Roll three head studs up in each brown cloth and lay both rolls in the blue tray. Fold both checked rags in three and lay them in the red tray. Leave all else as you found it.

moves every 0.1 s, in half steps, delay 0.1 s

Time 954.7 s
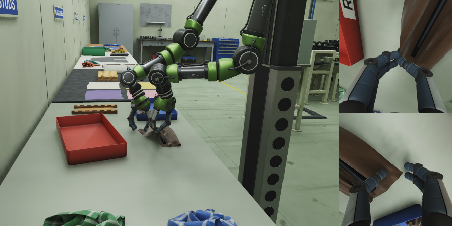C517 R466620583497600499404497527037t500472646i512527647m488527647e517518620 L488608543472596490585529544000t500508644i512500645m488499646e573530535

hold
hold
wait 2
R502502501
R502504501
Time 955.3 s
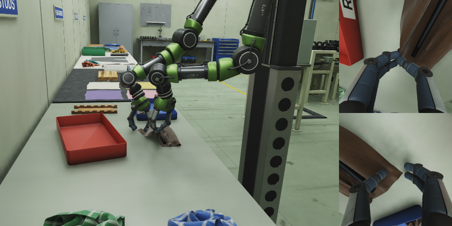C517 R466620583497600499404497527037t500472646i512527647m488527647e517518620 L488608543472596490585529544000t500508644i512500645m488499646e572530535

R502506501
R502506501
Rt500499500
hold
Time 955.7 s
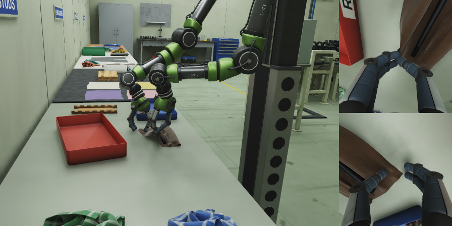C517 R466621583497600499404498527037t500473646i512527647m488527647e516517619 L488607543472596490585529544000t500508644i512500645m488499646e572530535

Rt500499500
hold
Rt500499500
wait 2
R504504501t500504501i500495500m500495500
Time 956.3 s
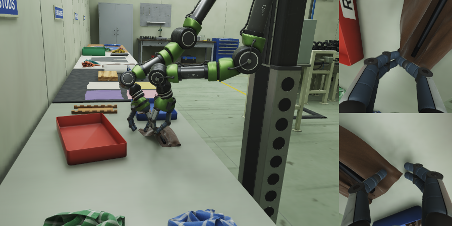C517 R466621583498600499404498527038t500472645i512527647m488527647e515516619 L488608543472596490585529544000t500508644i512500645m488499646e572530535

R506504500501500498500
R509504499i500495500m500495500
R511504499503500497500t500505500i500495500m500495500
R511504499t500505500i500495500m500495500
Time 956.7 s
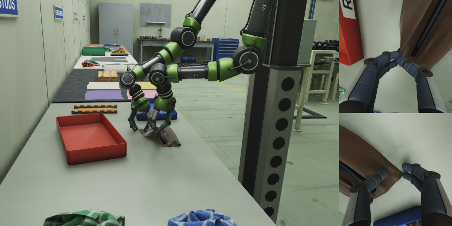C517 R467621582499600499404499527029t500475645i512522647m488522647e515516619 L488608543472596490585529544000t500508644i512500645m488499646e572530535

R511504499503500499500t500505500i500495500m500495500
R511504499t500505500i500495500m500495500
R513504500t500504500i500495500m500495500
R513504500t500504500i500495500m500495500
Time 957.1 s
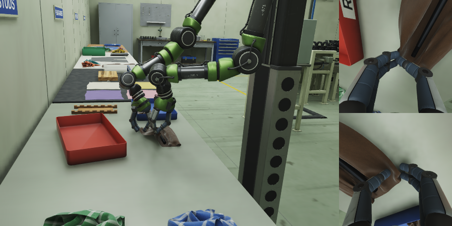C517 R468621582500600500404500527018t500482645i512516647m488516647e515516618 L488608543472596490585529544000t500508644i512500645m488499646e572530535

R513504500t500504500i500495500m500495500
R513504500t500504500i500495500m500495500
R515504501t500504501i500495500m500495500
R515504501t500503501i500495500m500495500
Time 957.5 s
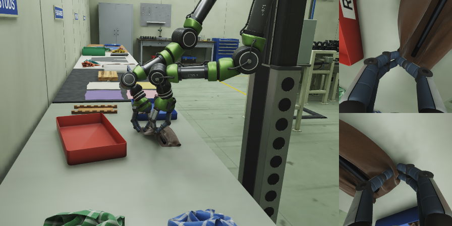C517 R469621582500600500404500527007t500487645i512511647m488511646e516517619 L488608543472596490585529544000t500508644i512500645m488499646e572530535

R515504501t500504500i500495500m500495500
Rt500504500i500495500m500495500
R510506501t500504500i500495500m500495500
Rt500503501i500495500m500495500
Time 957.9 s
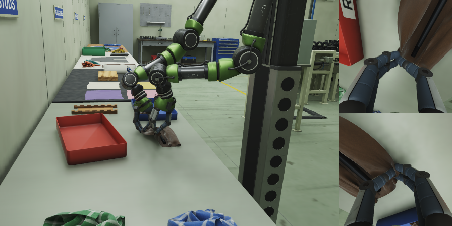C517 R470621581500600500404500527000t500492645i512505647m488505647e518518619 L488608543472596490585529544000t500508644i512500645m488499646e572530535

Rt500504501i500495500m500495500
R506506502t500507497i500493497m500493497
R506506502t500517491i500485493m500486493
R506506502t500523486i500479489m500480489
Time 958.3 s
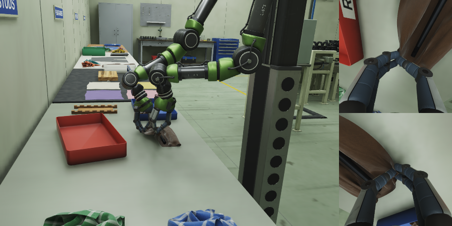C517 R470621581499600500404500527000t500493646i512504647m488504647e518518619 L488608543472596490585529544000t500508644i512500645m488499646e572530535

R506504502i500480490m500481490
hold
hold
hold
R508500503499498502500
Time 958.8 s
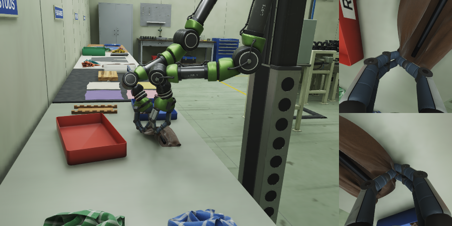C517 R470621581500600500404500527000t500494645i512503647m488503647e518518619 L488608543472596490585529544000t500508644i512500645m488499646e572530535

R508496503499498504500
R509490505499496508500
R508484507499494510500
R510478508498492512500
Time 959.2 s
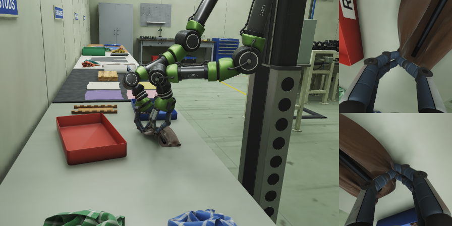C517 R471621582498600499403498526000t500494645i512503647m488503647e521520621 L488608543472596490585529544000t500508644i512500645m488499646e572530535

R510474509498490514500
R511472510499488515500
R515470513499488516500
R516468516501488517500
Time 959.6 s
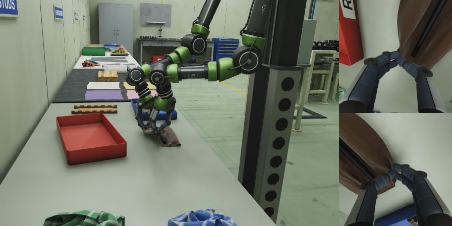C517 R472617583490599498403491520000t500494645i512502647m488503647e531525625 L488608543472596490585529544000t500508644i512500645m488499646e572530535

R519468519501486517500
R521470520501486517500
R523474518501488517500
R526476517501490517500 L508496503499500502500
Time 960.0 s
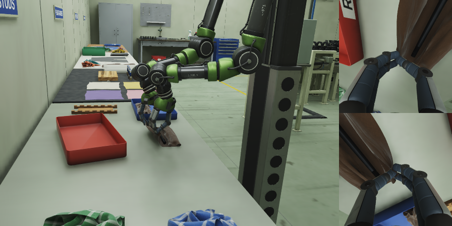C517 R474612585482598497403483514000t500494645i512502647m488503647e539528629 L488608543472596490585529544000t500508644i512500645m488499646e572530535

R529478516501492517500 L514496502498500506500
R530480516501492517500 L522494505497500509500
R535482516501492517500 L529494508496500511500
R537486514500492519500 L533494509498500514500
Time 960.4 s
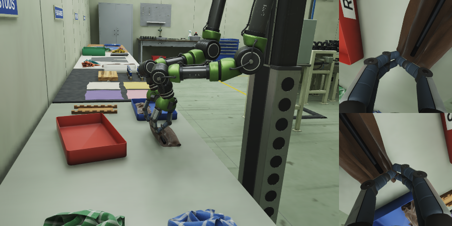C517 R478609588473596496404473509000t500494645i512502647m488503647e550530635 L489607543470595489584532544000t500509644i512500645m488499646e577531534

R539488515500494519500 L537496508498502514500
R537492514500494519500 L537498508495502515500
R538494513500496519500 L537500508495502515500
R539498511501496517500 L535504507493500515500
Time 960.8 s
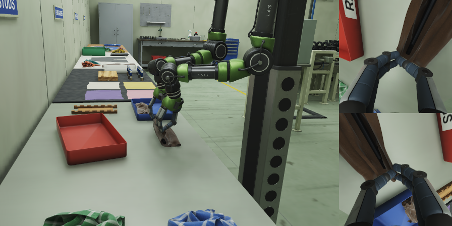C517 R483607590464593495407465506000t500494645i512502646m488503647e558531639 L494606545464592488582538543000t500509644i512500645m488499646e584531534

R539502511500498519500 L536506506493500515500
R539508511500500519500 L536508506492500516500
R539510511502500520500 L538510506492500516500
R539512511503500518500 L535512507491500516500
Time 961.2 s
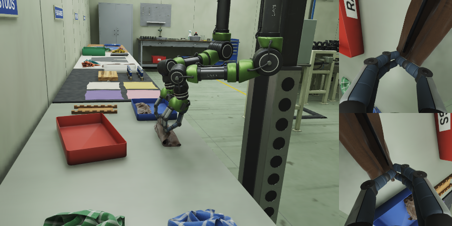C517 R488607591456589495410456504000t500494645i512502646m488503647e566531645 L499607546456589485579546541000t500509644i512500645m488499646e592531532

R537512508503500518500 L535514507491500514500
R537516510501500517500 L535514507491500514500
R537516510501500517500 L534514505493500515500
R535518509501500517500 L534518505493500515500
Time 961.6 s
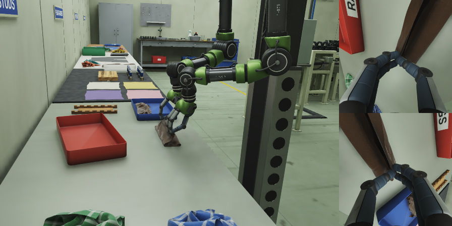C517 R495609592446584495416446504000t500494645i512502646m488503647e572530652 L504609547449584481574555538000t500508644i512500645m488499646e601530529

R535520509501500517500 L532518504493500515500
R531518508499500515500 L528518505494500513500
R525516506500500513500 L524514504495500509500
hold
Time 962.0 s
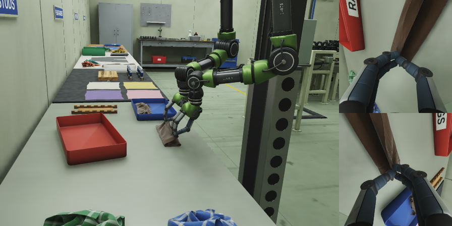C517 R499611593440580495420440503000t500494645i512502646m488503647e575529656 L508611548443579478570561537000t500508644i512500645m488499646e605529527

L508506501497500503500
R503504503
L503502499
L503500499500500500500
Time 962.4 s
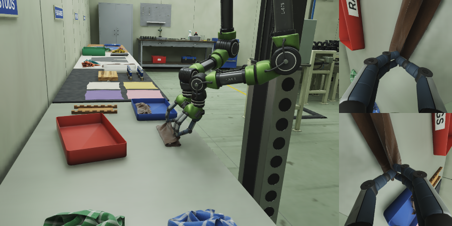C517 R501612594437578495422437503000t500494645i512502646m488503647e575529658 L510613548441577477569563536000t500508644i512500645m488499646e606529525

hold
hold
hold
hold
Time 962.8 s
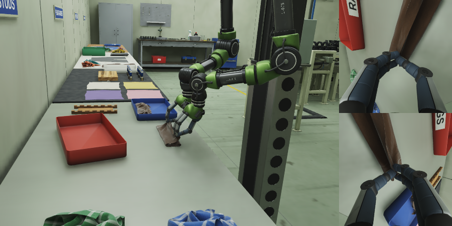C517 R501613594437578495422437503000t500494645i512502646m488503647e576529658 L510612549441577477569563536000t500508644i512500645m488499646e606528525

R504502501 L504502499
R506504502499500502500 L508504501499500502500
R511506504499500504500 L512506502498502506500
R516508503497500508500 L516506503497502508500
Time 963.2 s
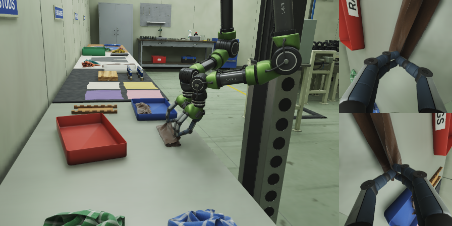C517 R501613594437577495423437503000t500494645i512502646m488503647e576529658 L510613549440577477569563536000t500508644i512500645m488499646e606528525

R520508504499498508500 L520506504497502508500
R520508504499498510500 L522508505499502508500
R520508504499498508500 L522508505499502508500
R518508504497500508500 L520508504
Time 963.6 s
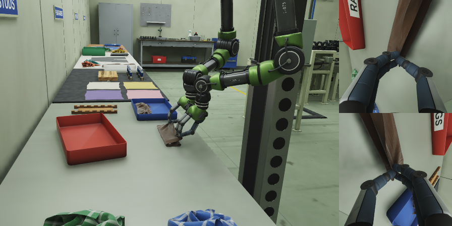C517 R504614594433574494426433503000t500494645i512502646m488503647e576528662 L513614549436574478566567534000t500508644i512500645m488499646e609527522

R520508504498500506500 L520508504498502506500
R520508504 L520506504
R520508504501500504500 L522506505496500505500
R518506504 L520506504
